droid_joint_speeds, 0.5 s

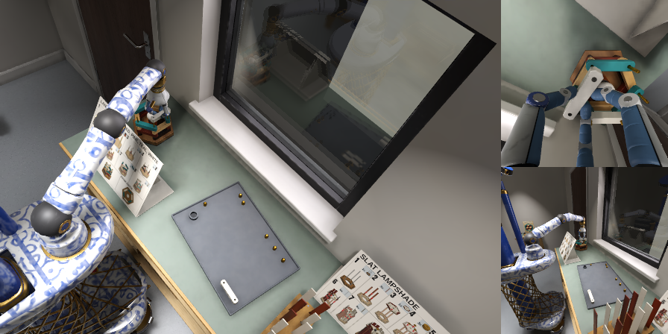R joints -16 60 19 44 -16 78 -62, 640 250 180, 0 1 -100, -3 100 1, 23, tips 0 -21 147, 15 11 145, -14 11 145. Torso joints 586. Base. Camera 57 -650 1423, 47 30 -83, 71 -69 15

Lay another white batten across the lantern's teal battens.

[0.00, 0.01, 0.00, 0.06, 0.00, -0.07, 0.01, 0.95, 0.000, 0.000, 0.000, 0.000, 0.000, 0.000, 0.000, 0.000, 0.000, 0.000, 0.000, -0.001, 0.000]
